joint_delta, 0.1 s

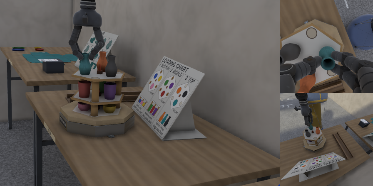R joints 115 45 -119 132 -71 6 21, 572 -223 295, -1 0 -100, -88 47 1, 17, tips 0 -20 176, 15 19 177, -15 19 177. Torso joints 766. Base. Camera 151 -1544 507, 44 86 -25, 90 -44 7

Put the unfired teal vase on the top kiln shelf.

R500500500500500500500502t500498500i500502500m500502500 B500500500
